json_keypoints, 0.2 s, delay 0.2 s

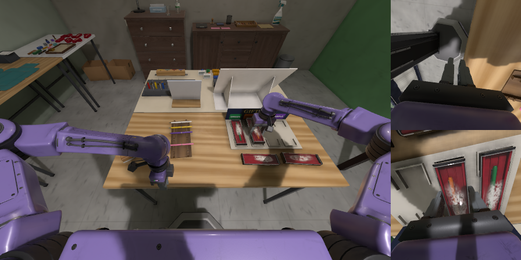R 562 -333 45, 0 0 -100, -1 100 0, 56. L 279 126 62, -26 1 -97, 96 -3 -26, 14. Base. Head 0 52. Camera 126 0 612, 62 0 -78, 0 -100 0
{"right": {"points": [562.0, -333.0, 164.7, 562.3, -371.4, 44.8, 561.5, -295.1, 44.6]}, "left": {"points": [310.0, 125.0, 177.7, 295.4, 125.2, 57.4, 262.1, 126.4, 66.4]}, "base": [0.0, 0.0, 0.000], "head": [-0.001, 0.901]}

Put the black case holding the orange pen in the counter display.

{"right": {"points": [560.8, -333.0, 155.3, 561.3, -366.6, 35.3, 560.0, -300.1, 35.2]}, "left": {"points": [309.8, 125.1, 177.7, 295.2, 125.4, 57.4, 262.0, 126.6, 66.4]}}
